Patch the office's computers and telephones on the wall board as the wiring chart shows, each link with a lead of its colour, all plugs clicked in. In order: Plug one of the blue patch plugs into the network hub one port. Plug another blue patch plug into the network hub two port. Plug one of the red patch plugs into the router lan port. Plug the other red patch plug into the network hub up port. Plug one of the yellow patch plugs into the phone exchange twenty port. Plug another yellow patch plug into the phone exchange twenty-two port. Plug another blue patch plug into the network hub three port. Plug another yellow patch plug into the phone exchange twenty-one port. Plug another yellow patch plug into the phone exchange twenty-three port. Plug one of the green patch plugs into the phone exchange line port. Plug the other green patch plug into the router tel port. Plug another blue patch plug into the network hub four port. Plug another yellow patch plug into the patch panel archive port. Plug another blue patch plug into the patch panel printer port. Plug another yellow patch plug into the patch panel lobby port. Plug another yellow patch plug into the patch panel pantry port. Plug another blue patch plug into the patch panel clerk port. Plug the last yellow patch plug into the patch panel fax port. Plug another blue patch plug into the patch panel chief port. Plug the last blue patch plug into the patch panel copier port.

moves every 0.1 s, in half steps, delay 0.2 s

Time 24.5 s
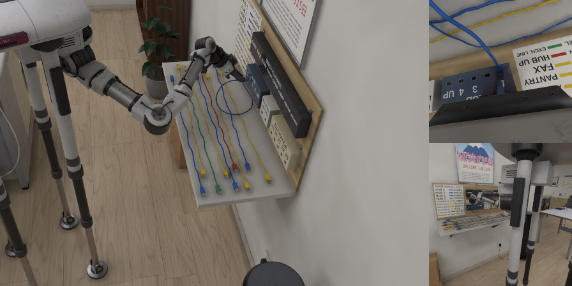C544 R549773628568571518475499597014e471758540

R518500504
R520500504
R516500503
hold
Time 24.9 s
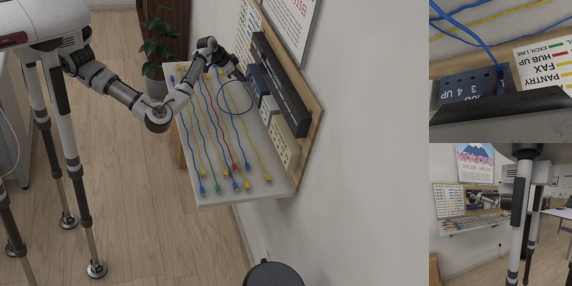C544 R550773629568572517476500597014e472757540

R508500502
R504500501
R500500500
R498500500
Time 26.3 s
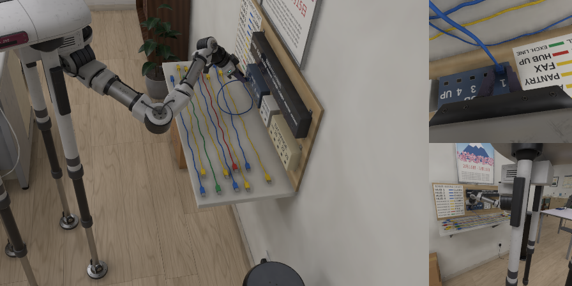C544 R551773629568571518475499597027e472758540

R474468460e483488462
R479472434
R494482411
R508494400e451508439
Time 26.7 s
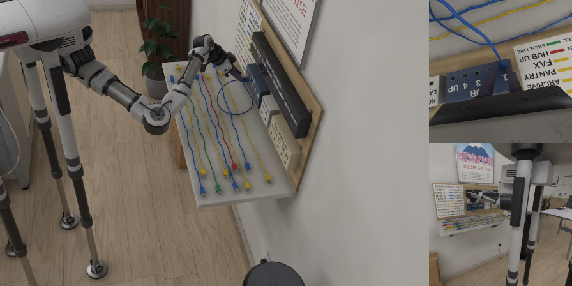C544 R547769625569571518475499597027e470756536

R517500395e449504441
R517502397500504500500e451506449
R515502407500518500500e466504467
R514502421500530500500e483500482
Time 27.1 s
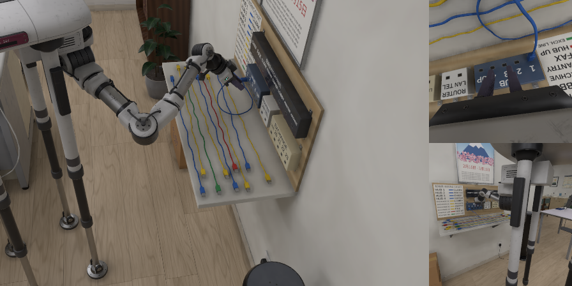C544 R548766604568571518475499597027e460757523

R512502431498536500500
R509502436498538500500
R508502440500538500500
R508502442500538500500
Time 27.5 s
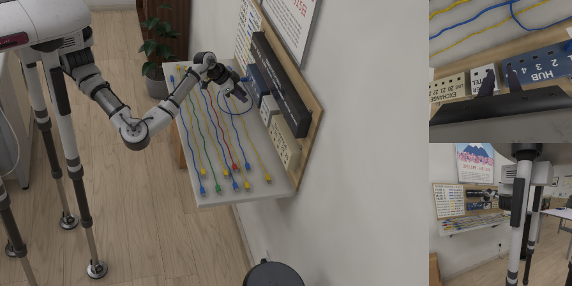C544 R551767586571571505494499600027e455758518

R507504444500538500500e505492503
R507504446500538500500e507490504
R507504446500538502500e511490506
R507506446500538502500
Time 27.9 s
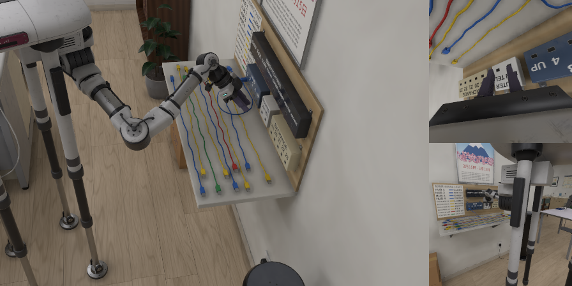C544 R553767573569570485522499598027e455758518

R505504448500536500500
R502506449500536500500
R504508450500538500500
R504510450500538500500
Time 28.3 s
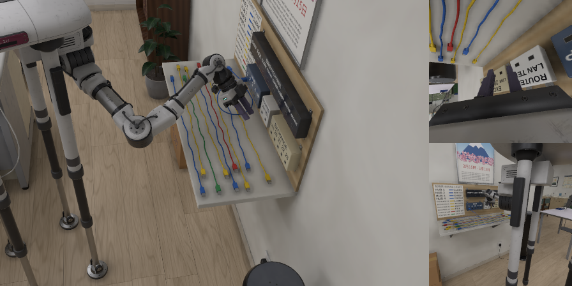C544 R554768562562571466548500588027e458756520

R502512449500538500500e512494511
R502514449500538500500e512494511
R504516452500536500500e514496513
R503522454500536500500e513500515
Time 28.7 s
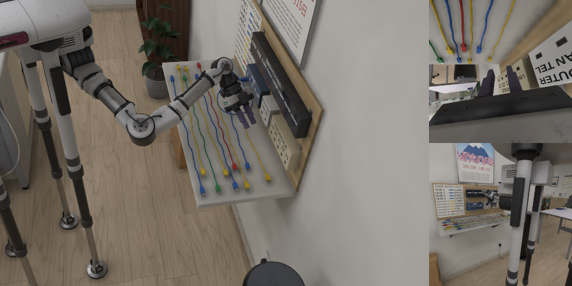C544 R555770551550571450571499571027e460756522

R501528455500538502500
R501536457500538502500
R500544461500536500500
R499550467500534500500
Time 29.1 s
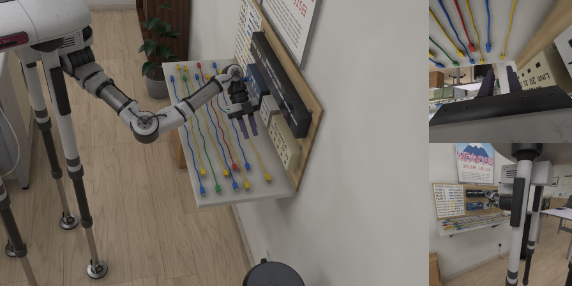C544 R555775540534571438588500548027e463756526

R500552478500528500500
R501546484498518500500
R500526492498508500500
hold
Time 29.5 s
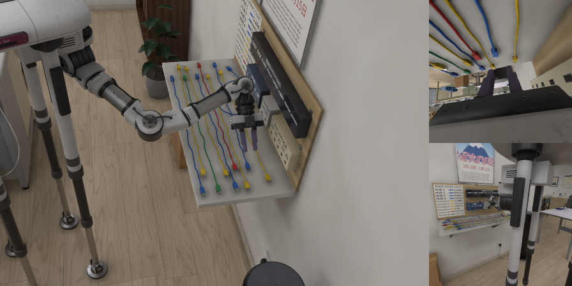C544 R556785533518571432597500525027e466759531

hold
R500510492502500500500e497496493
R498520481502502500500
R496528479
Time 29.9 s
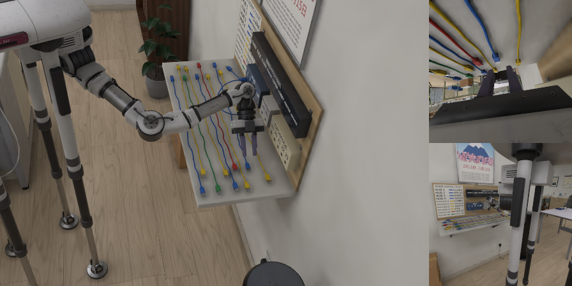C544 R555789532515570431598500521027e466761532

R497536483500502500500
R500532490
R501522496
R500512500
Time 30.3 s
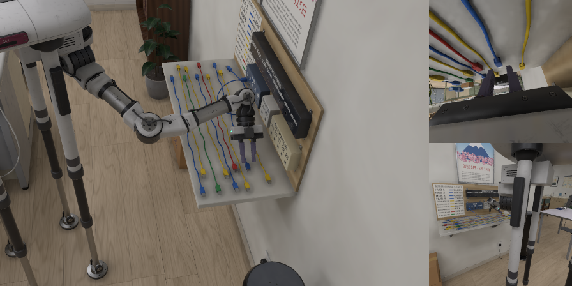C544 R555795528514571431598500520027e464762531

hold
hold
R500500500500500500473
hold
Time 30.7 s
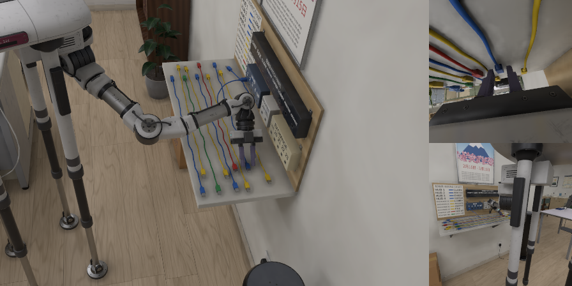C544 R555798528514571431598500520027e464764532

hold
hold
hold
hold
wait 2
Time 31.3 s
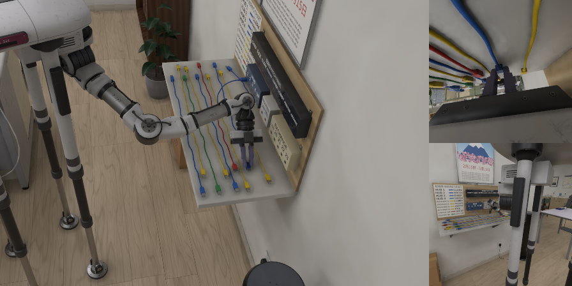C544 R555798528514571431598500520014e464764532

R496480499
R491458502500498500500
R487436512500486500500e491478474
R487426522500474500500e483476464
R489426533500468500500e484478468
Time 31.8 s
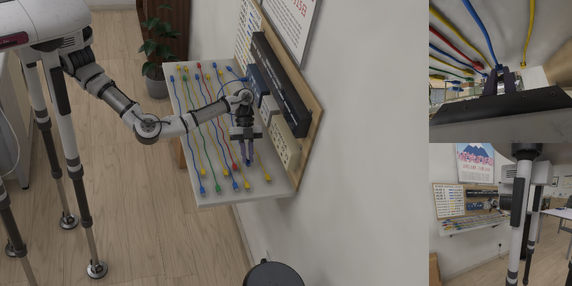C544 R554792528515571431598500522014e464763530

R491436545500464500500e487482475
R493446554500462500500
R494458560500462500500
R493468562500462500500
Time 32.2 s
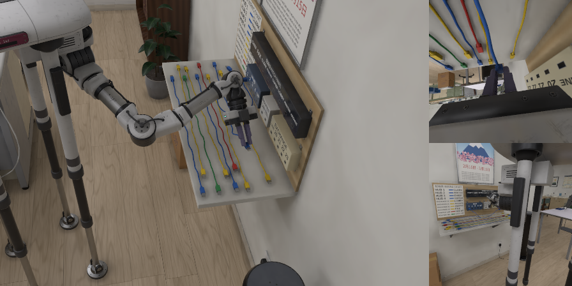C544 R552777537532571437589500546014e460758524

R493474564500462500500
R493480566500462500500e492496490
R493484566500462500500e494494491
R493488566500460500500e493498493
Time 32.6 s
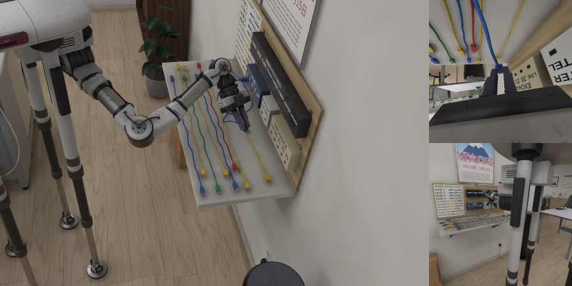C544 R550770550549571449572500569014e459757521

R493490566500460500500e493502494
R492492568500462500500e495504497
R492496570500462500500e498504500
R492498570500462500500e498506500
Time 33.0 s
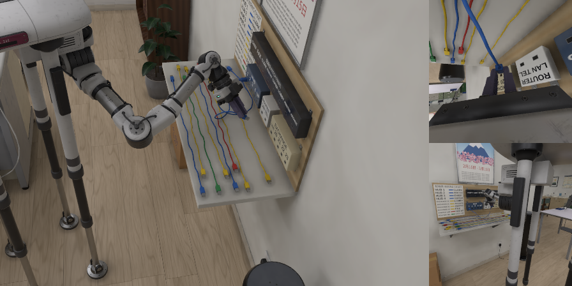C544 R548767565561571465549500587014e457757520

R490498569500462498500e496506499
R489500571500460498500e498506502
R489502575500460500500e501506504
R488504577500462500500e505506507
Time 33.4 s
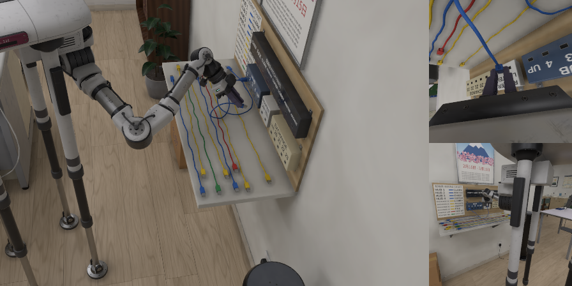C544 R546767580569570484523500597014e457758520

R488504579500462500500e506506509
R489508583500462500500e510506512
R492512588500462500500e516504520
R507518587502472500500e526504532
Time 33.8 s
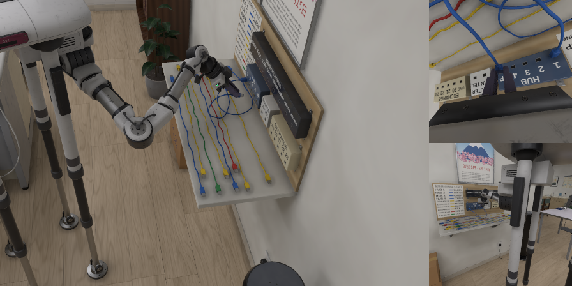C544 R543768597571571504494500600014e458759521

R520520580502482500500e534500542
R526518562
R525510540
R515504517
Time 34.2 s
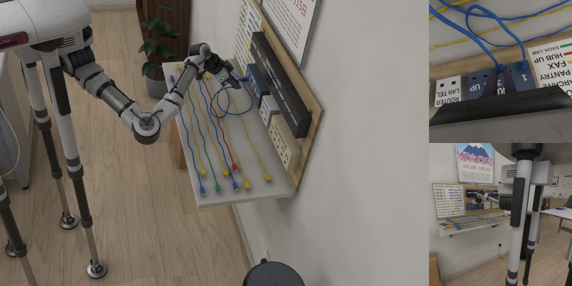C544 R545772615568571518475500597014e463759528

R505500505
R502500500
hold
hold
hold
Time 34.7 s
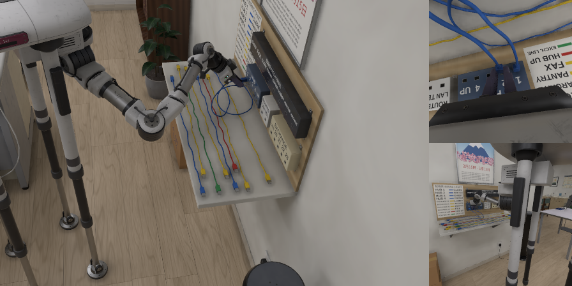C544 R548773619569571518475499597014e466759532

R502500500
R506502501
R510502502498498500500
R510502502
R509500504
R509500504
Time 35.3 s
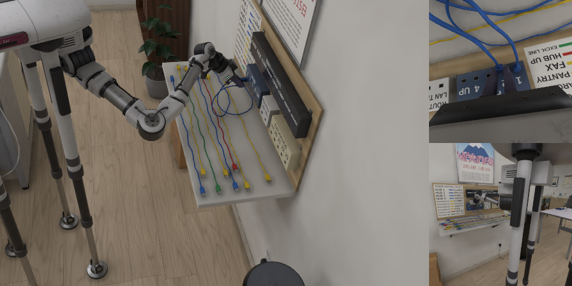C544 R549773619569571518475500597014e467759533

R510500502
R510500502
R510498502
R512500502
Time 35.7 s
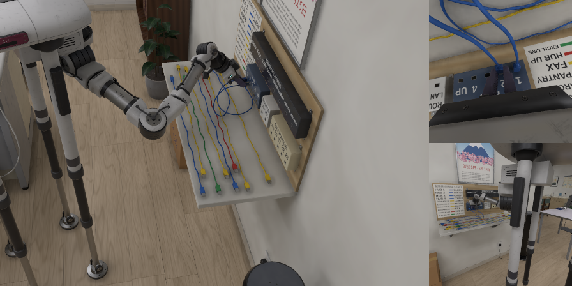C544 R551773620569571518475500597014e468759534

R514500503
R512500502
R516500503
R518500504
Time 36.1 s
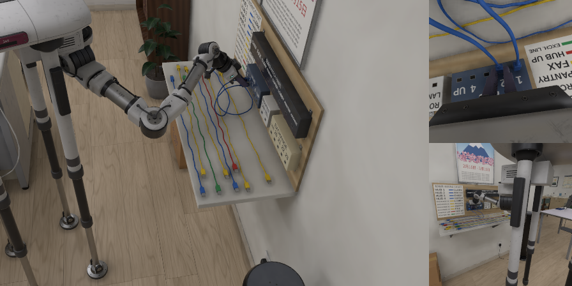C544 R552773620568571518475501597014e469758535

R518500504
hold
R510500502
R504500501
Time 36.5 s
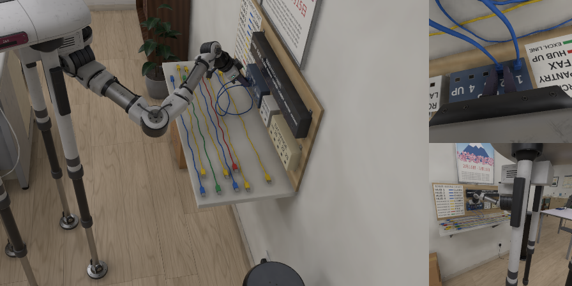C544 R554773620567572517475501597014e469758536

R500500500
R498500500
R496500499
hold
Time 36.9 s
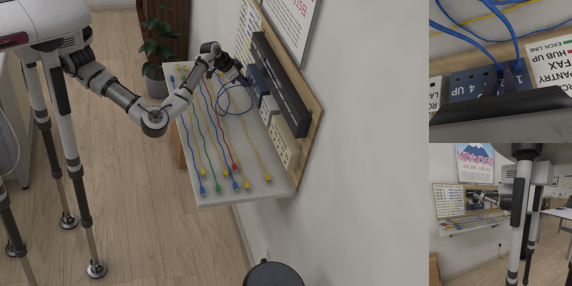C544 R554773620568571517475501597014e469758535

hold
R500500500
hold
hold
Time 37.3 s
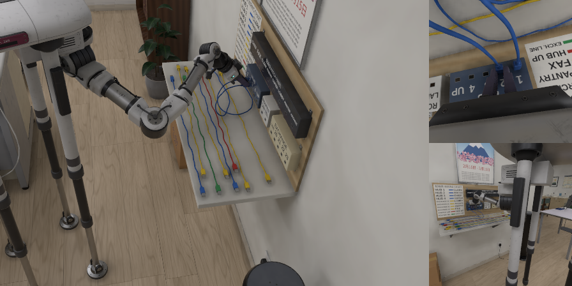C544 R554773620569570518475500597014e469759535

hold
R498500500500500500513
hold
hold
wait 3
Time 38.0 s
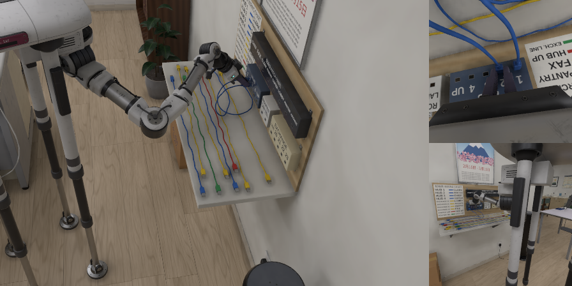C544 R554773620569570518475500597017e469759535

hold
hold
R485486495
R471472484
R464468458
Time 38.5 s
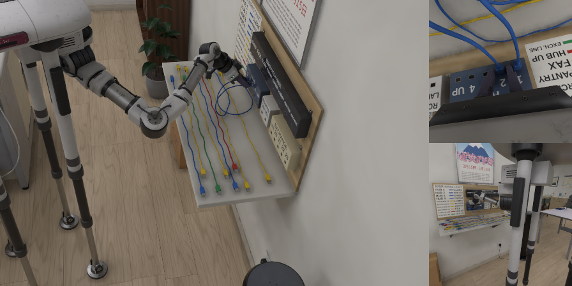C544 R553773620569571518475500597027e469759535

R465472432e462496445
R476484409e450500437
R488496398e439508437
R493502394500506502500e440512445
